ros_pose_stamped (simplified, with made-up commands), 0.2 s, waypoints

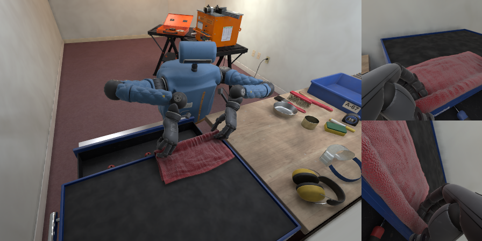R 570 -385 143, -10 -59 -80, 99 -15 -1, 32, tips 17 22 123, 26 70 125, 6 70 124, -13 40 66. L 570 -109 140, -13 -59 -80, -98 17 3, 30, tips 17 -22 124, 25 -68 125, 6 -70 125, -13 -40 67. Camera 1043 -532 715, -69 34 -64, 42 91 3
right_pose: {position: {x: 0.5700, y: -0.3845, z: 0.1430}, orientation: {x: 0.720, y: 0.618, z: -0.243, w: 0.201}}
right_gripper: {position: 0.0316}
right_thumb: {thumb_x: 0.0170, thumb_y: 0.0219, thumb_z: 0.1235}
right_index: {index_x: 0.0256, index_y: 0.0700, index_z: 0.1246}
right_middle: {middle_x: 0.0056, middle_y: 0.0700, middle_z: 0.1243}
right_ring: {ring_x: -0.0131, ring_y: 0.0405, ring_z: 0.0663}
left_pose: {position: {x: 0.5699, y: -0.1091, z: 0.1400}, orientation: {x: 0.613, y: -0.723, z: 0.194, w: 0.254}}
left_gripper: {position: 0.0300}
left_thumb: {thumb_x: 0.0170, thumb_y: -0.0224, thumb_z: 0.1238}
left_index: {index_x: 0.0254, index_y: -0.0682, index_z: 0.1251}
left_middle: {middle_x: 0.0056, middle_y: -0.0697, middle_z: 0.1245}
left_ring: {ring_x: -0.0131, ring_y: -0.0400, ring_z: 0.0666}

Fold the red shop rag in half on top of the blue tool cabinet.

right_pose: {position: {x: 0.5694, y: -0.3841, z: 0.1434}, orientation: {x: 0.730, y: 0.606, z: -0.239, w: 0.206}}
right_gripper: {position: 0.0236}
right_thumb: {thumb_x: 0.0170, thumb_y: 0.0259, thumb_z: 0.1235}
right_index: {index_x: 0.0256, index_y: 0.0650, index_z: 0.1246}
right_middle: {middle_x: 0.0056, middle_y: 0.0650, middle_z: 0.1243}
right_ring: {ring_x: -0.0134, ring_y: 0.0404, ring_z: 0.0664}
left_pose: {position: {x: 0.5693, y: -0.1088, z: 0.1395}, orientation: {x: 0.601, y: -0.733, z: 0.197, w: 0.251}}
left_gripper: {position: 0.0201}
left_thumb: {thumb_x: 0.0170, thumb_y: -0.0274, thumb_z: 0.1238}
left_index: {index_x: 0.0244, index_y: -0.0611, index_z: 0.1251}
left_middle: {middle_x: 0.0056, middle_y: -0.0647, middle_z: 0.1245}
left_ring: {ring_x: -0.0135, ring_y: -0.0402, ring_z: 0.0659}
